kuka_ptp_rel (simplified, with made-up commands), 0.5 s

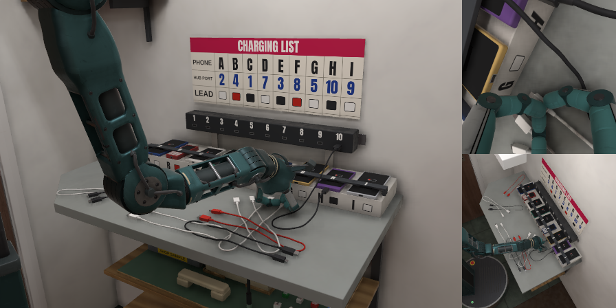R joints -2 6 84 38 -25 139, 579 72 6, 48 16 -86, -82 -28 -50, 4, tips 0 0 131, 13 8 137, -13 8 137. Torso joints 756. Base. Camera -127 -645 491, 57 76 -33, 79 -61 -3

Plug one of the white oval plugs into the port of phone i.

PTP_REL {A1 2.10, A2 -6.26, A3 15.86, A4 -3.40, A5 -6.53, A6 5.58}
GRIP(0.0)
SET_thumb({thumb_x 0.0, thumb_y 3.0, thumb_z -2.5})
SET_index({index_x -5.5, index_y -3.0, index_z -5.2})
SET_middle({middle_x 5.6, middle_y -2.5, middle_z -5.2})
